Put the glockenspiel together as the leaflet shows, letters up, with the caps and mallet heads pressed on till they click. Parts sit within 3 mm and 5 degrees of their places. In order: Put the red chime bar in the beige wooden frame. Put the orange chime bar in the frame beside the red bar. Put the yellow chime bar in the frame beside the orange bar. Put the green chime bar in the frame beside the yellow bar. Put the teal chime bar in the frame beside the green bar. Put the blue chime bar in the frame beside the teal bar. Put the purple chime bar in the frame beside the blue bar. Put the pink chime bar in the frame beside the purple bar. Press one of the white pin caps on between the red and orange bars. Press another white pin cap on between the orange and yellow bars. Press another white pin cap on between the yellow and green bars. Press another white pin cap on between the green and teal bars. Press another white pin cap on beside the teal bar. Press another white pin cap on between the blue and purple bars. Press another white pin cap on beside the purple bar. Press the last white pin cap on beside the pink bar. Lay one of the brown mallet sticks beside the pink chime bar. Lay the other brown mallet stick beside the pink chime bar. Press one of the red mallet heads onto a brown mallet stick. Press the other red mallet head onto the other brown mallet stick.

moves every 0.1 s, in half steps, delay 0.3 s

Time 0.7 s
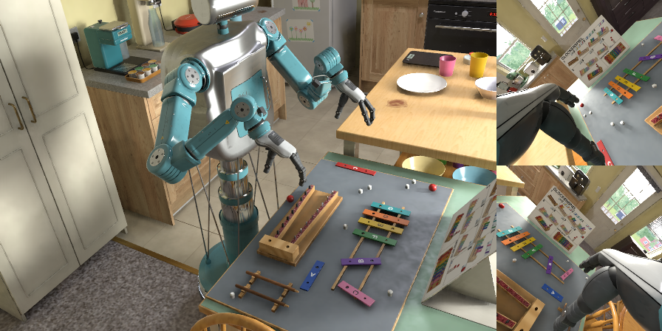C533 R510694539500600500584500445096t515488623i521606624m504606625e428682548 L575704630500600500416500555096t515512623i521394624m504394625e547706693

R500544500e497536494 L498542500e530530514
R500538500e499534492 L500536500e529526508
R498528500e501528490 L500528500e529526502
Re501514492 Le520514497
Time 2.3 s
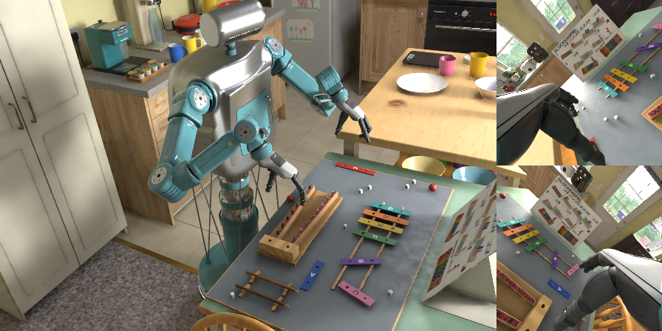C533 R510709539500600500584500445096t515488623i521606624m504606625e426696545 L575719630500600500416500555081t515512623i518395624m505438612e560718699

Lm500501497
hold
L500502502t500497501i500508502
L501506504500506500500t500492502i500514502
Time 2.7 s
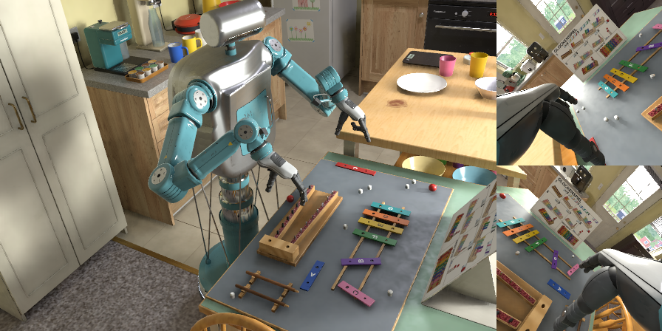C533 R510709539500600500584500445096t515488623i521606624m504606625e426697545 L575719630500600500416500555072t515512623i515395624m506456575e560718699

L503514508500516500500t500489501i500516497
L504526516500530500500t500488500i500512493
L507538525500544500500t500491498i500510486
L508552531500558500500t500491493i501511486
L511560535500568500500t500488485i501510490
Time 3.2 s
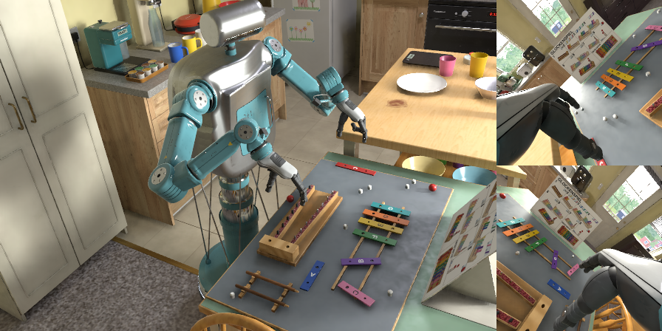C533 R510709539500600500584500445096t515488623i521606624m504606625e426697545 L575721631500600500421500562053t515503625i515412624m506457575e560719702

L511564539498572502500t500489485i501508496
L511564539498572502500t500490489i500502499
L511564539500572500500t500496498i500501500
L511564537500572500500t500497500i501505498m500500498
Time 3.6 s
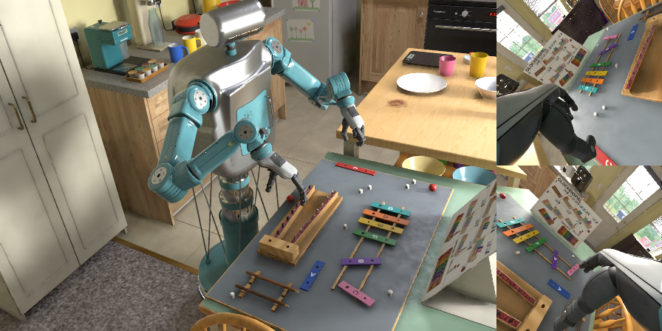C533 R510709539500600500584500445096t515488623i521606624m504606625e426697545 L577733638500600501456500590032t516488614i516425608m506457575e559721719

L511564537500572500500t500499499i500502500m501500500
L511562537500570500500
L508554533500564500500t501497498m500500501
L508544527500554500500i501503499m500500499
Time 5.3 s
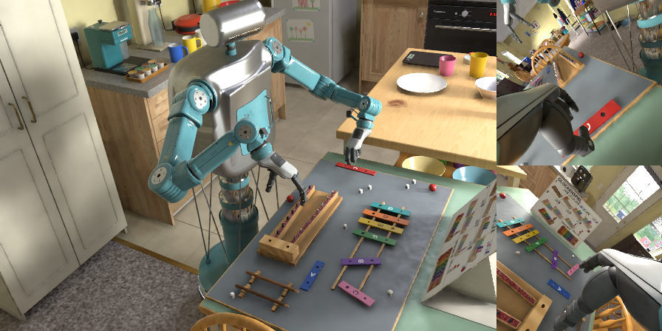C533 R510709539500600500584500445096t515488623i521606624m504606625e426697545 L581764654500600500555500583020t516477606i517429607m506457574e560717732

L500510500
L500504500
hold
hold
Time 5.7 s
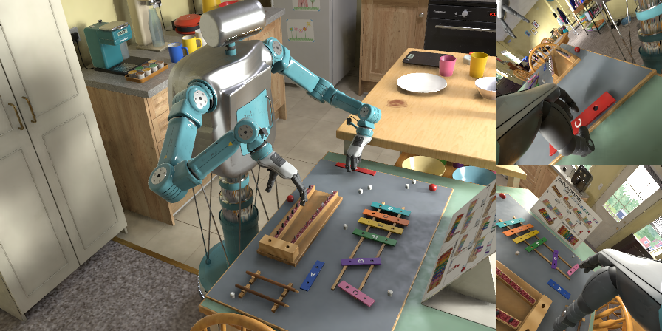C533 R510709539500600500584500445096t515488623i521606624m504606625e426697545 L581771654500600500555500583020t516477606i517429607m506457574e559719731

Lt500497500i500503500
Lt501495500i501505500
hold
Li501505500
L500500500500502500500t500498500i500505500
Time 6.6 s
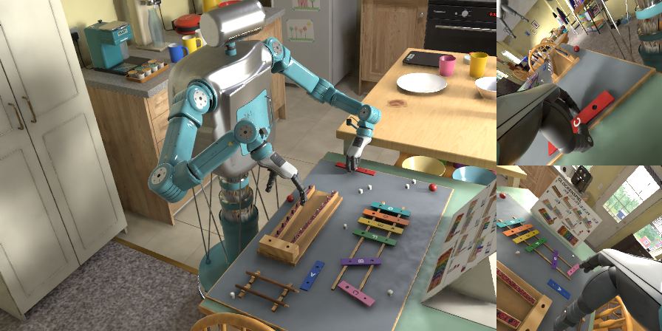C533 R510709539500600500584500445096t515488623i521606624m504606625e426697545 L581771654500600500556500583012t517473607i518435608m506457574e559719730

Lt500494498i501506498m500500497
L500498500t500494498i501508497m500500497
L498488498m500500497
L495474495m500500497
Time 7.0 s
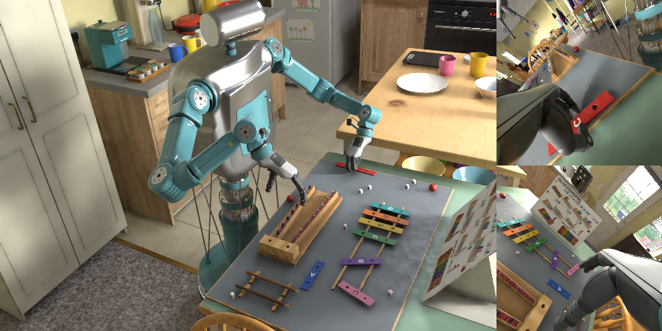C533 R510709539500600500584500445096t515488623i521606624m504606625e426697545 L581771654500600500556500583012t517473606i518436607m506457572e559719730

L484456482m500500497
L469446464500498500500
L448454438m500500497
L429468420500498500500
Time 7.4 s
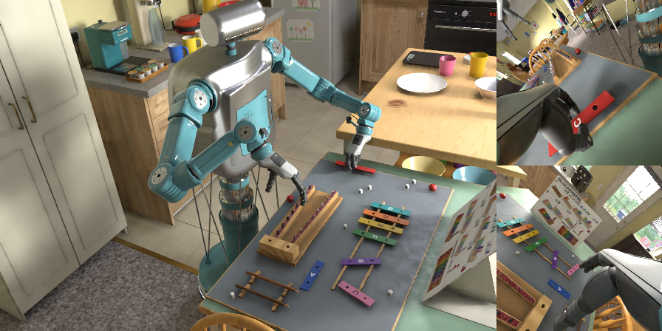C533 R510709539500600500584500445096t515488623i521606624m504606625e426697545 L581768653500600500556500583011t517473607i518436608m507457568e559719731

L418476408500498500500
L415478404500498500500m500499498
L413478402500496500500
L415478404
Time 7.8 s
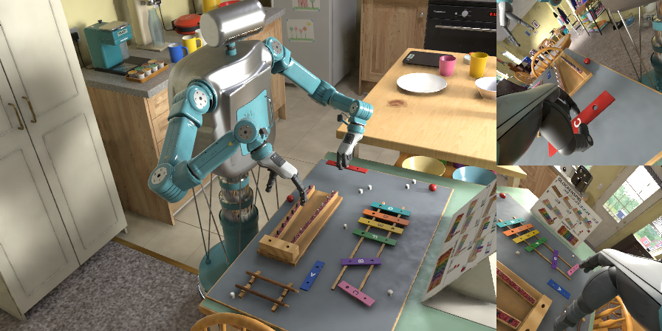C533 R510709539500600500584500445096t515488623i521606624m504606625e426697545 L568759639500600500555500584011t518473607i518436608m507457565e560720724

L425480415
L439486431498498500500
L458496455
L477504475
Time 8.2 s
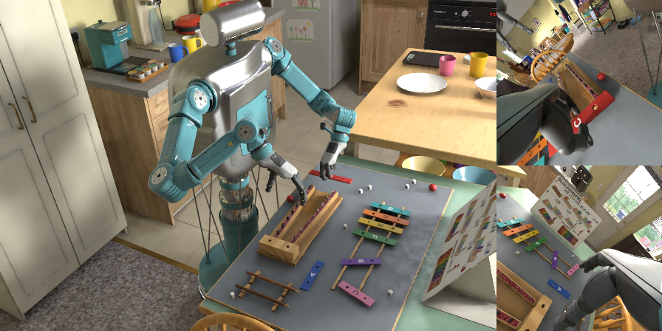C533 R510709539500600500584500445096t515488623i521606624m504606625e426697545 L550754618500600501553499585012t518473607i518436608m507456563e557723707

L491510489
L498512498
L500510500
hold
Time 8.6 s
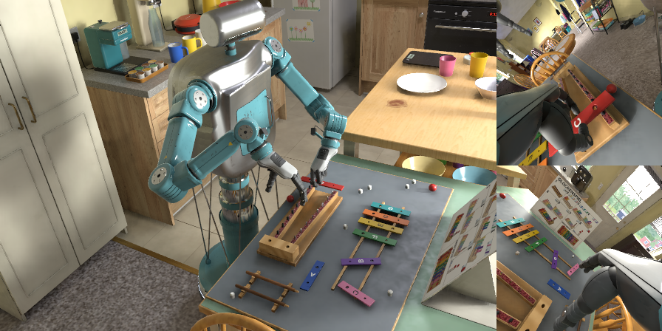C533 R510709539500600500584500445096t515488623i521606624m504606625e426697545 L542754609500600500552500585012t518473607i518436608m507456563e554723697

L500500500
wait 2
L500504500
L500508500500502500500
L500510500
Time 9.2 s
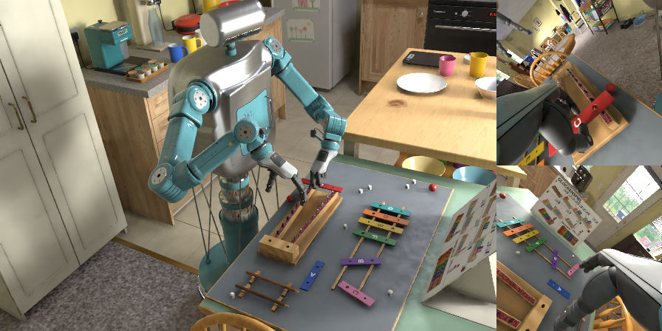C533 R510709539500600500584500445096t515488623i521606624m504606625e426697545 L542756609500600500552500585012t518473607i518436608m507456563e553724697

L500508500500502500500
L500506500
L500506500
L500508500
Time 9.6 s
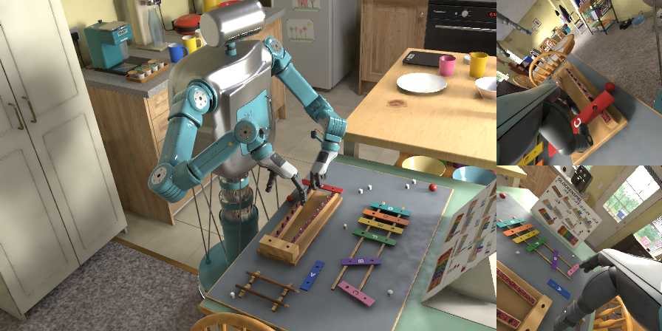C533 R510709539500600500584500445096t515488623i521606624m504606625e426697545 L542757609500600500553500585012t518473607i518436608m507456563e553724697

L500510500
L500510500
L500510500
L500508500
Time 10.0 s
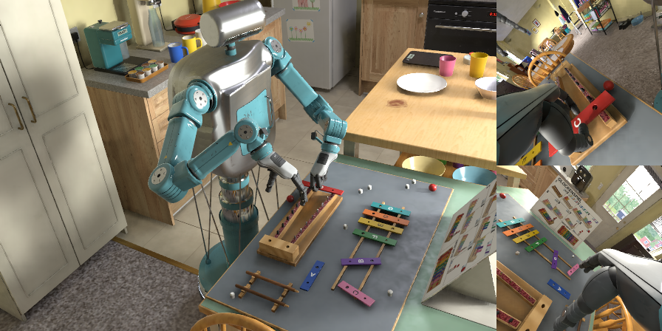C533 R510709539500600500584500445096t515488623i521606624m504606625e426697545 L542758609500600500553500584012t518473607i518436608m507456563e552725697

hold
hold
hold
L500502500t500497498i501504499
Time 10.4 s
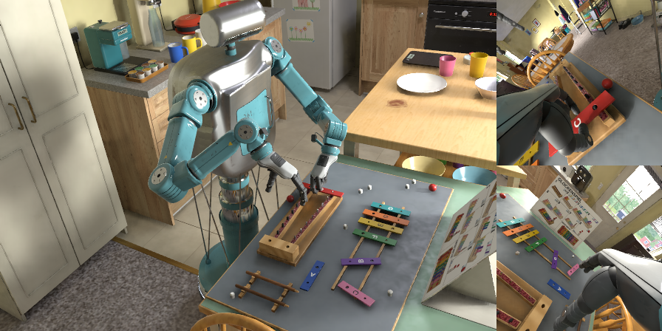C533 R510709539500600500584500445096t515488623i521606624m504606625e426697545 L542761609500600500553500585012t518473607i518436608m507456563e552725697

L500506500t500501500i500501500
L500504500i500499500
L500496500t500502500i500498499
L500484502t500503500i500496500m500500501
L503474506498498502500t499504500i499494500m500501505e501502504
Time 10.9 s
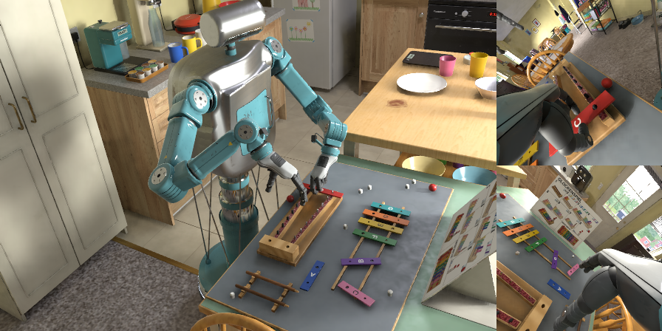C533 R510709539500600500584500445096t515488623i521606624m504606625e426697545 L542761609500600500553500585012t518472607i518436608m507456563e552725697

L509468521493492505500m500500506
L517470540487484508500t499501499m500500506
L526472565479476511500m500500506
L531474585472470514500
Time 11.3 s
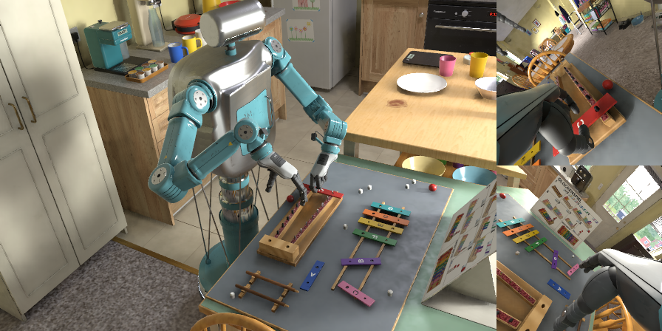C533 R510710539500600500584500445096t515488623i521606624m504606625e426697545 L543758609500600499553501585017t517476607i518432608m507456565e552725698

L531476599468466514500m500500503
L527476603467466512500
L522476606467466510500
L516476609469468506500e429464652
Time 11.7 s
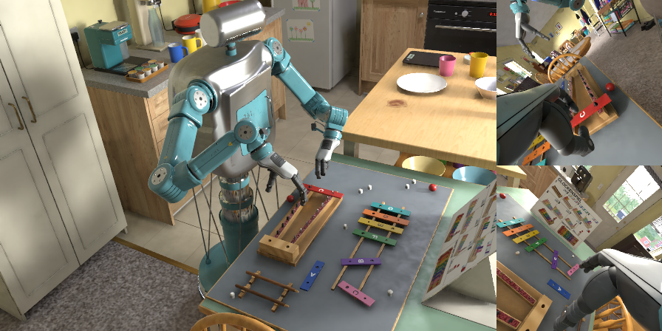C533 R510709539500600500584500445096t515488623i521606624m504606625e426697545 L547752622494598484538517591019t516477606i517429608m507456573e550729718

L510476610470470504500e422446645
L506476608472472504500e420426633
L499476605474476501500e414420614
L497478601476478499500e377450576
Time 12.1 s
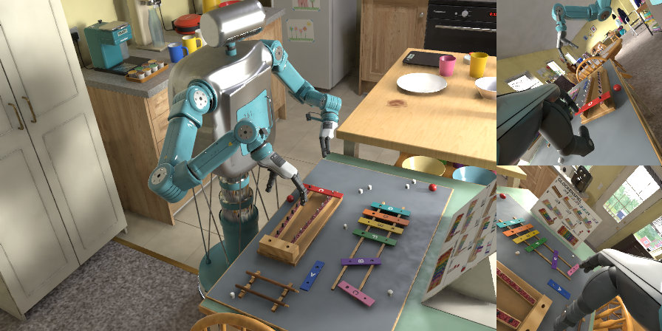C533 R510709539500600500584500445096t515488623i521606624m504606625e426697545 L552746643494591459513542590019t516477606i517429608m507456574e538725751

L493480604478478499500e338476541
L488478610480478499500e320482513
L480476615482478498500
L477476618483480496500
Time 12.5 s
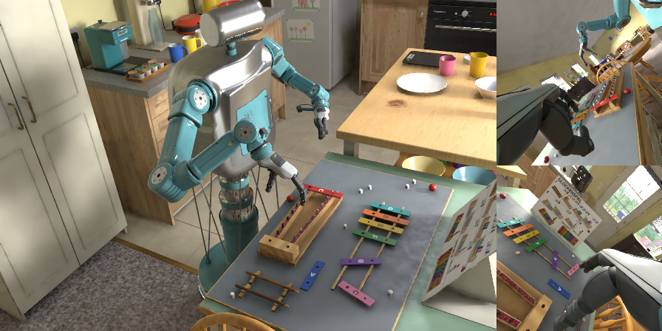C533 R510710539500600500584500445096t515488623i521606624m504606625e426697545 L552740665502581441497559581019t516477606i517429608m507456574e517711774

L471476617485484496500e358484448
L467476617486486498500e380498431
L463478608488488498500e415488446
L464482593492492499500
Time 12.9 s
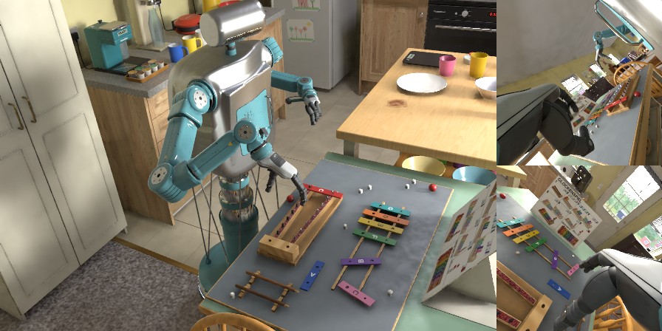C533 R510709539500600500584500445096t515488623i521606624m504606625e426696545 L548734689513572432486569571019t516477606i517429608m507456574e481706773

L472488568494496499500
L484492544496496499500e484496486
L491496523e490504487
Le495504493
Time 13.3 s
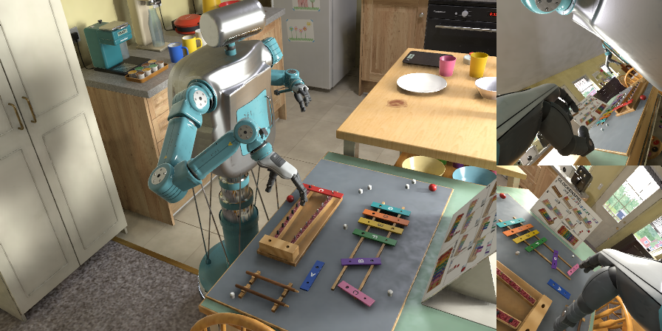C533 R510709539500600500584500445096t515488623i521606624m504606625e426697545 L541729711521566428482575563019t516477606i517429608m507456574e461703763

hold
hold
hold
B502503507
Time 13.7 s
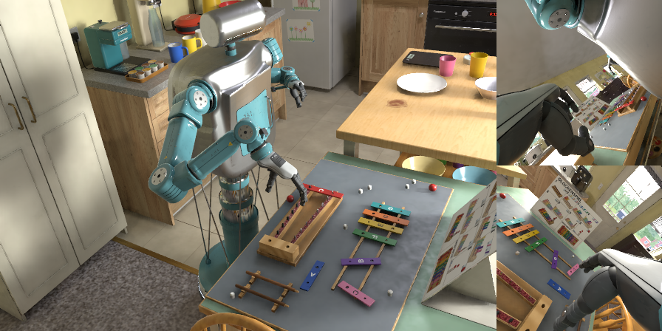C533 R510710539500600500584500445096t515488623i521606624m504606625e426697545 L539728717523564427482576562019t516477606i517429608m507456574e459702760

B505508520
B508514536
B511520549
B514524559
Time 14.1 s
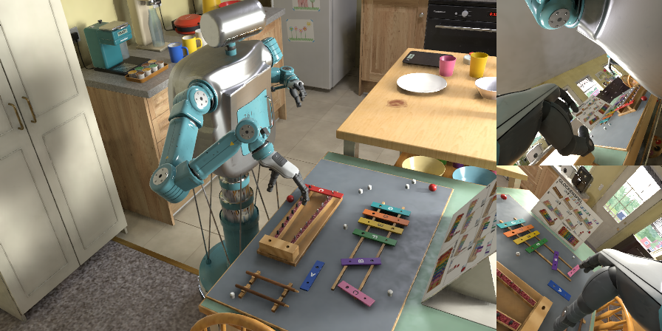C533 R513709540500600500584500447096t515488623i521606624m504606625e428697545 L538728719524564427481576561019t516477606i517429608m507456574e458702760

B515527566
B515527568
B514526564
B513523557
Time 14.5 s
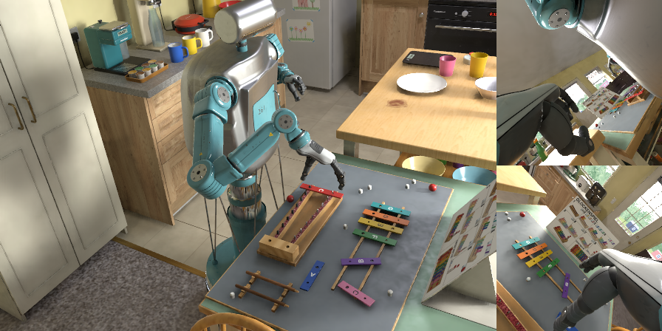C533 R543710555500600500592500461096t515488623i521606624m504606625e454697546 L540728736535564432471576558019t516477606i517429608m507456574e454702764

B511518546
B507513532
B503506516
hold
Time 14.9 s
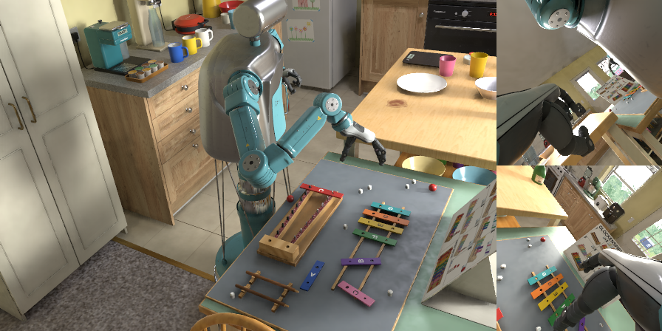C533 R575709579500600500598500479096t515488623i521606624m504606625e491697554 L537728756547564440461577551019t516477606i517429608m507456574e448702767

hold
hold
hold
hold
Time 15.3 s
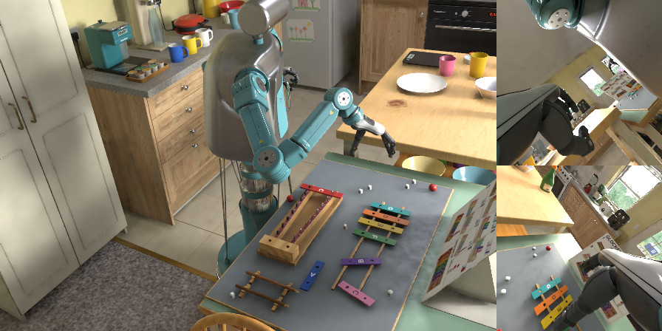C533 R581709585500600500599500483096t515488623i521606624m504606625e502697558 L536728760550564442458577549019t516477606i517429608m507456574e445702768

hold
R500502498500498500500
R504510498500492500500t500506501i500494501m500494500
R507524495500482500500t500511501i500489501m500488500
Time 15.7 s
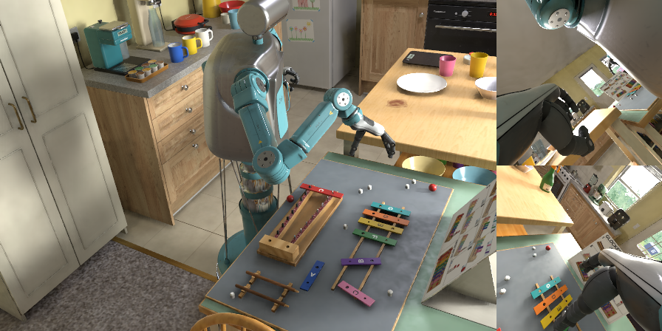C533 R581709585500600500599500483096t515488623i521606624m504606625e501697558 L536728760550564442458577549019t516477606i517429608m507456574e445702768

R513546488500464500500t500511501i500488501m500488500
R518566484500448500500t500512500i500488500m500488500
R524584479500434500500t500512500i500489500m500488500
R527594476500424500500t500512500i500489500m500488500
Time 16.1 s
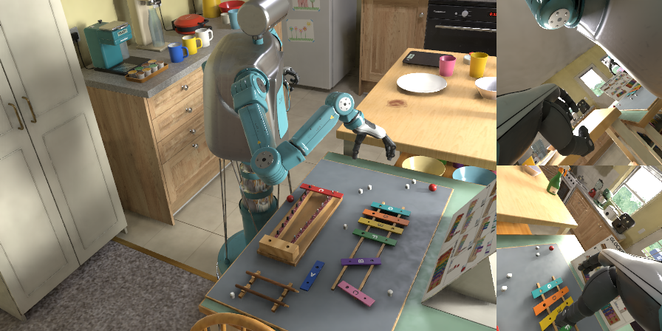C533 R582713584500600500600500493086t515496624i521596626m504598625e500697558 L536728760550564442458577549019t516477606i517429608m507456574e445702768

R529600474500420498500t500512500i500489500m500488500
R529598476500422498500t500511500i500489500m500488500
R527590478500428498500t500510500i500493500m500493500
R524576481500438498500t500503500i500494500m500495500
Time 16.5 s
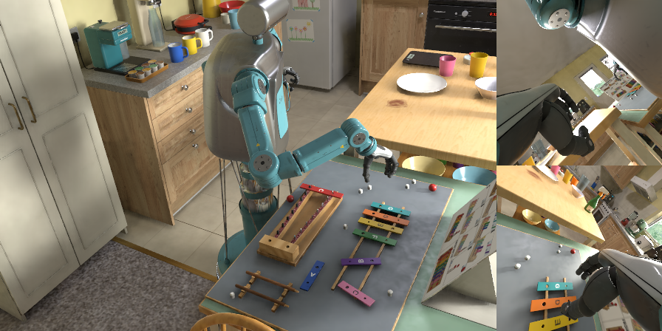C533 R587732580499600500590501543057t515510624i521582626m504583625e498700559 L536728760550564442458577549019t516477606i517429608m507456574e445702768

R514554486498456500500t500503500m500497500
R507532493498472500500t500501500m500499500
R503516496t500508499i500494499m500497499
Rt500501500i500499500m500499500
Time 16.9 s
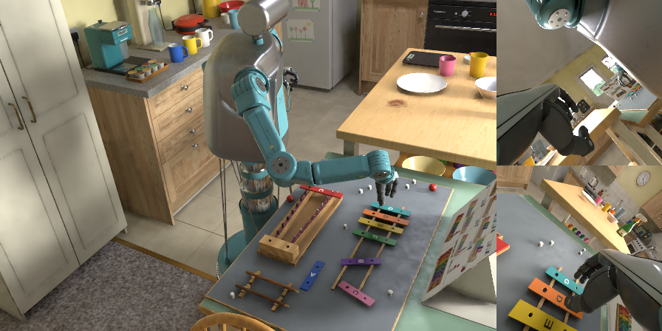C533 R593750576500600501559499580038t515520625i521572626m504573625e510706565 L536728760550564442458576549019t516477606i517429608m507456574e445702768

Rt500501500i500501500
Rt500498500
hold
hold
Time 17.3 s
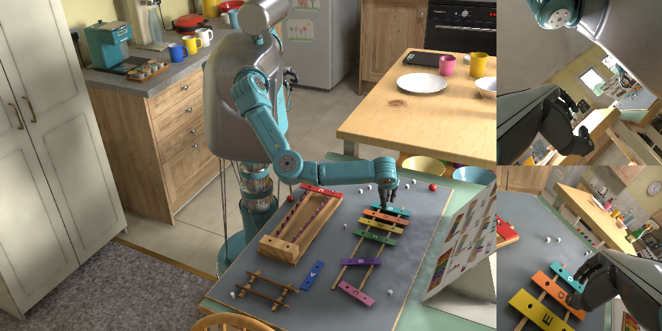C533 R593753575500600500552500585031t515524624i521569625m504571625e515706568 L536728760550564442458577549019t516477606i517429608m507456574e445702768

hold
R500500498
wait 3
R500512500
R500526500
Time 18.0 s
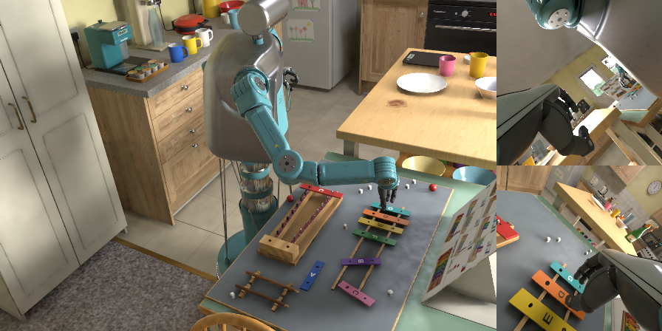C533 R593753575500600500553500585033t515523624i521571625m504571625e515706567 L536728760550564442458577549019t516477606i517429608m507456574e445702768

R500540500
R500548498
R498546500
R500538500
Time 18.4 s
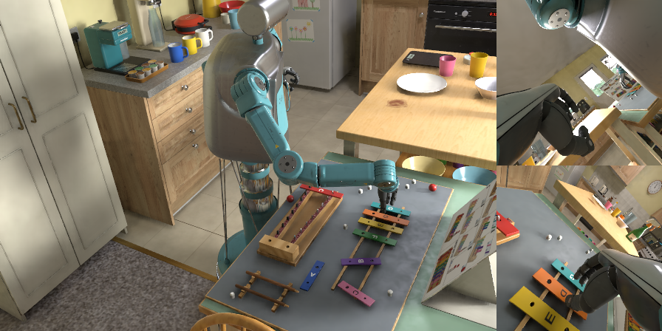C533 R594756575500600500553500585033t515523624i521571625m504571625e515707568 L536728760550564442458577549019t516477606i517429608m507456574e445702768

R500524500
R500512500
R500506500
hold
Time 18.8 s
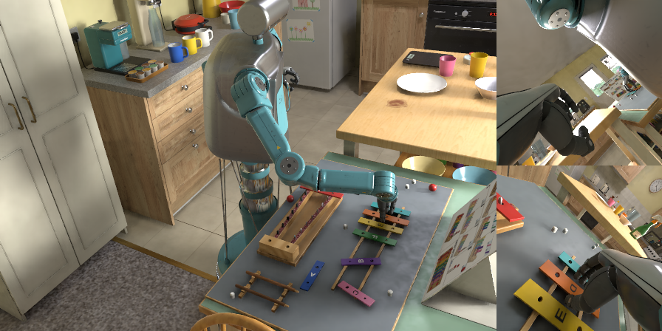C533 R593765574500600500553500585033t515523624i521571625m504571625e516710571 L536728760550564442458577549019t516477606i517429608m507456574e445702768

hold
Rt500502500i500497500m500497500
Rt500505500i500495500m500495500
Ri500495500m500495500
Rt500504500i500494500m500495500
Rt500504500i500494500m500495500
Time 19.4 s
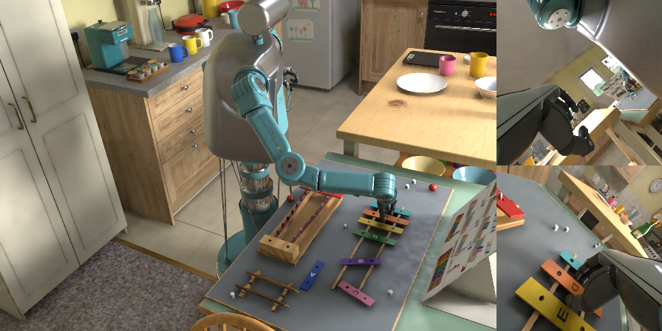C533 R593766574500600500553500585032t515523624i521570625m504570625e517710571 L536728760550564442458577549019t516477606i517429608m507456574e445702768

Rt500501500i500498500m500499500
Rt501507498i500497498m500499499
Rt501512496i500494497m500498498
R500498500t501513496i500493497m500497498
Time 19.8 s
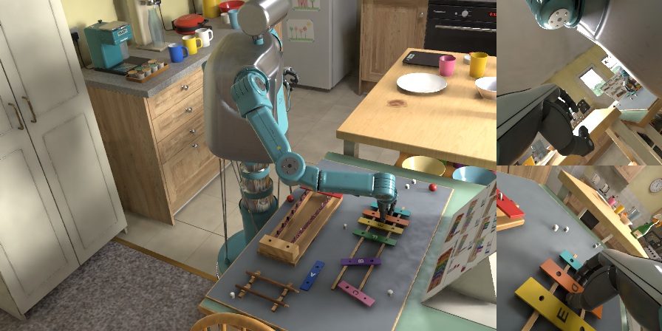C533 R593766574500600500553500585023t515526624i521564626m504565626e517710571 L536728760550564442458577549019t516477606i517429608m507456574e445702768

R498486500t501512497i499492498m500495498
R494472503
R477452511
R456438522m500496499
R428442533
